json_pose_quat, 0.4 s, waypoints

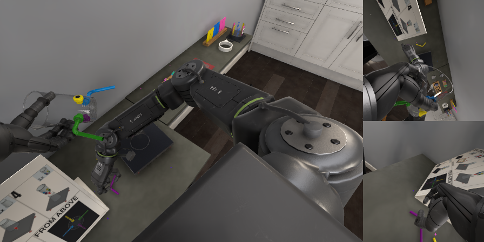R 397 15 73, -15 -4 -99, -23 97 -1, 9, tips 15 24 90, 15 55 92, 6 36 62, -9 34 56, -18 33 50. L 444 -5 416, 55 -82 -17, 6 -16 99, 57, tips 13 -1 106, 17 -70 105, 3 -70 105, -11 -67 102, -23 -69 92. Base. Head -41 54. Camera 109 -47 701, 44 -38 -81, -66 -75 0
{"right": {"position": [0.397, 0.015, 0.073], "rotation": [0.076, 0.115, -0.990, 0.013], "gripper": 0.009, "thumb": [0.015, 0.024, 0.090], "index": [0.015, 0.055, 0.092], "middle": [0.006, 0.036, 0.062], "ring": [-0.009, 0.034, 0.056], "little": [-0.018, 0.033, 0.050]}, "left": {"position": [0.444, -0.005, 0.416], "rotation": [0.615, 0.735, 0.207, 0.199], "gripper": 0.057, "thumb": [0.013, -0.001, 0.106], "index": [0.017, -0.070, 0.105], "middle": [0.003, -0.070, 0.105], "ring": [-0.011, -0.067, 0.102], "little": [-0.023, -0.069, 0.092]}, "base": [0.000, 0.000, 0.000], "head": [-0.721, 0.949]}

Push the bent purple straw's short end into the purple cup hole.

{"right": {"position": [0.412, 0.032, 0.033], "rotation": [0.001, 0.150, -0.989, 0.002], "thumb": [0.015, 0.023, 0.090], "ring": [-0.009, 0.034, 0.055]}, "left": {"position": [0.494, 0.009, 0.383], "rotation": [0.640, 0.720, 0.098, 0.252], "gripper": 0.042, "thumb": [0.013, -0.043, 0.099], "index": [0.017, -0.047, 0.101], "middle": [0.004, -0.058, 0.103], "ring": [-0.009, -0.059, 0.101]}, "head": [-0.719, 0.948]}
